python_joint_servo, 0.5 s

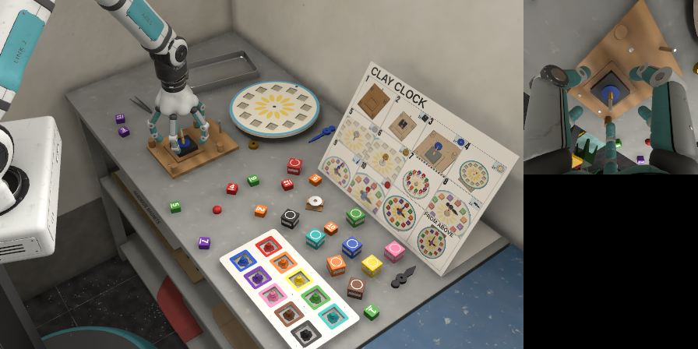R joints -46 43 105 0 32 119, 420 376 846, 0 0 -100, 31 -95 0, 99, tips 0 -59 147, 54 -18 147, 33 46 147, -34 46 147, -55 -18 147. Torso joints 718. Base. Camera 419 -855 1838, 12 72 -69, 98 -19 -3
arm.servo_j([-0.807, 0.744, 1.829, -0.003, 0.565, 2.069])
arm.gripper.move(0.099)
arm.move_thumb(0.000, -0.059, 0.147)
arm.move_index(0.054, -0.018, 0.147)
arm.move_middle(0.033, 0.046, 0.147)
arm.move_ring(-0.034, 0.046, 0.147)
arm.move_little(-0.055, -0.018, 0.147)
torso.move(0.718)
base.move(0.000, 0.000, 0.000)

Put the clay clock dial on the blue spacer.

arm.servo_j([-0.807, 0.693, 1.839, -0.003, 0.607, 2.061])
arm.gripper.move(0.094)
arm.move_thumb(0.000, -0.056, 0.147)
arm.move_index(0.052, -0.017, 0.146)
arm.move_middle(0.033, 0.044, 0.146)
arm.move_ring(-0.033, 0.045, 0.146)
arm.move_little(-0.053, -0.017, 0.146)
